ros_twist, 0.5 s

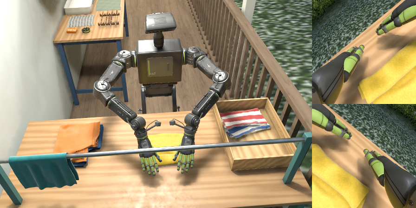R 621 -85 868, -9 13 -99, 98 19 -7, 29, tips 55 104 75, 27 143 97, 4 153 102, -18 145 97, -40 123 85. L 620 77 868, -10 -14 -99, -98 20 7, 30, tips 55 -104 74, 27 -144 96, 4 -153 102, -17 -145 98, -40 -122 85. Base. Camera 1586 -81 2119, -75 2 -66, 6 100 -3

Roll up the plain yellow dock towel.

right_twist: {linear: {x: 0.000, y: 0.000, z: 0.000}, angular: {x: 0.00, y: 0.00, z: 0.00}}
right_gripper: {position: 0.030}
right_thumb: {thumb_x: 0.000, thumb_y: 0.000, thumb_z: 0.000}
right_index: {index_x: 0.000, index_y: 0.000, index_z: 0.000}
right_middle: {middle_x: 0.000, middle_y: 0.000, middle_z: 0.000}
right_ring: {ring_x: 0.000, ring_y: 0.000, ring_z: 0.000}
right_little: {little_x: 0.000, little_y: 0.000, little_z: 0.000}
left_twist: {linear: {x: 0.000, y: 0.000, z: 0.000}, angular: {x: 0.00, y: 0.00, z: 0.00}}
left_gripper: {position: 0.090}
left_thumb: {thumb_x: -0.052, thumb_y: 0.215, thumb_z: 0.102}
left_index: {index_x: -0.012, index_y: 0.071, index_z: 0.053}
left_middle: {middle_x: 0.000, middle_y: 0.084, middle_z: 0.046}
left_ring: {ring_x: 0.009, ring_y: 0.058, ring_z: 0.042}
left_little: {little_x: 0.022, little_y: 0.034, little_z: 0.033}
cmd_vel: {linear: {x: 0.000, y: 0.000}, angular: {z: 0.000}}
